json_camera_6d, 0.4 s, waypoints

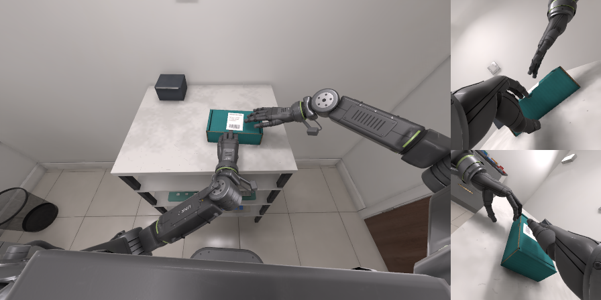R 143 -68 591, -27 52 81, -92 -39 -6, 19, tips 46 87 63, 23 121 81, 10 117 96, -11 115 89, -34 103 71. L 26 -14 570, 6 -17 98, -5 98 17, 52, tips 12 -8 105, 18 -70 105, 3 -76 105, -11 -71 102, -22 -71 92. Base. Camera 1353, 0 -59 -81
{"right": {"position": [0.143, -0.068, 0.591], "rotation": [-0.282, 0.765, -0.579, -0.920, -0.387, -0.062], "gripper": 0.019, "thumb": [0.046, 0.087, 0.063], "index": [0.023, 0.121, 0.081], "middle": [0.010, 0.117, 0.096], "ring": [-0.011, 0.115, 0.089], "little": [-0.034, 0.103, 0.071]}, "left": {"position": [0.026, -0.014, 0.570], "rotation": [0.997, 0.057, -0.046, -0.048, 0.984, 0.174], "gripper": 0.052, "thumb": [0.012, -0.008, 0.105], "index": [0.018, -0.070, 0.105], "middle": [0.003, -0.076, 0.105], "ring": [-0.011, -0.071, 0.102], "little": [-0.022, -0.071, 0.092]}, "base": [0.000, 0.000, 0.000]}

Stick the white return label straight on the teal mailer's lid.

{"right": {"position": [0.195, -0.066, 0.550], "rotation": [-0.522, 0.678, -0.518, -0.816, -0.573, 0.073], "gripper": 0.024, "thumb": [0.046, 0.087, 0.063], "index": [0.023, 0.120, 0.082], "middle": [0.004, 0.128, 0.086], "ring": [-0.014, 0.121, 0.082], "little": [-0.034, 0.103, 0.071]}, "left": {"position": [0.003, -0.008, 0.538], "rotation": [0.997, 0.057, -0.044, -0.049, 0.983, 0.175], "gripper": 0.050, "thumb": [0.013, -0.008, 0.105], "index": [0.018, -0.070, 0.105], "middle": [0.003, -0.072, 0.105], "ring": [-0.011, -0.071, 0.102], "little": [-0.022, -0.072, 0.092]}, "base": [0.001, 0.000, 0.000]}
